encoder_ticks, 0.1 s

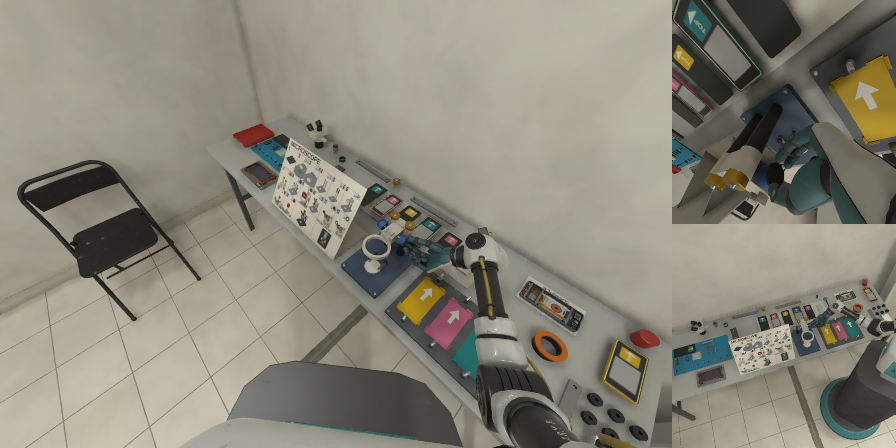R joints 19 17 79 64 -76 112, 552 -183 147, 47 88 -1, -1 -1 -100, 27, tips 15 26 125, 24 67 126, 6 67 125, -10 39 62, -21 39 57. Torso joints 444. Base. Camera 70 4 783, 65 7 -76, 10 -99 0
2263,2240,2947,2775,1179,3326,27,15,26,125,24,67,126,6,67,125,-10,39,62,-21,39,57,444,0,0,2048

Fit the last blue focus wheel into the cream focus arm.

2219,2233,3012,2741,1224,3399,9,15,37,125,24,60,126,6,60,125,-10,40,66,-21,40,59,444,0,0,2048
